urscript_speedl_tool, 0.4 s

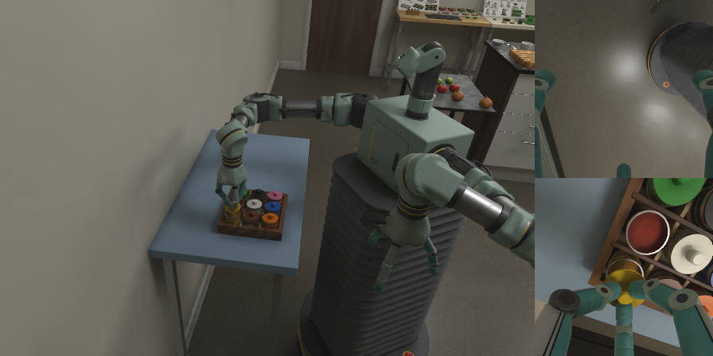R -80 804 1023, 0 100 0, 98 0 -22, 11, tips 0 -12 146, 12 7 146, -13 8 146. L 306 643 620, 0 100 0, -38 0 92, 142, tips 0 82 147, 71 -41 147, -71 -41 147. Base. Camera 908, 2 57 82, 100 -4 0

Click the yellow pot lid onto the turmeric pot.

speedl(in_tool([0.004, -0.002, 0.001, 0.00, 0.00, 0.00]), a=5) # right
rq_move(255) # right
set_thumb([0.000, 0.000, 0.000]) # right
set_index([0.000, 0.000, 0.000]) # right
set_middle([0.000, 0.000, 0.000]) # right
speedl(in_tool([0.000, 0.000, 0.000, 0.00, 0.00, 0.00]), a=5) # left
rq_move(0) # left
set_thumb([0.000, 0.000, 0.000]) # left
set_index([0.000, 0.000, 0.000]) # left
set_middle([0.000, 0.000, 0.000]) # left
set_base([0.000, 0.000, 0.000])
